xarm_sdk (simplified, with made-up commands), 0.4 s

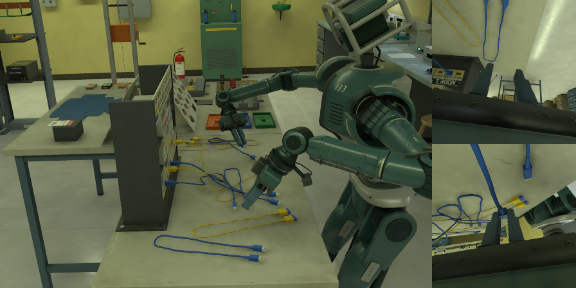R 407 -323 947, -34 61 -71, -87 -49 0, 13. L 421 370 1059, 56 -14 -82, 26 97 1, 37. Base. Camera 481 1387 1615, 2 -93 -37, -100 0 -3
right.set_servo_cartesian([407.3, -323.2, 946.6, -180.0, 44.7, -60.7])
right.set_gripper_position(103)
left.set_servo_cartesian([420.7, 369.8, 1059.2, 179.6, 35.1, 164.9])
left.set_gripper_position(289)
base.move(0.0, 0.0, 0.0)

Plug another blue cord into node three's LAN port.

right.set_servo_cartesian([443.6, -306.0, 966.9, -180.0, 45.1, -86.3])
right.set_gripper_position(0)
base.move(0.2, 0.0, 0.0)
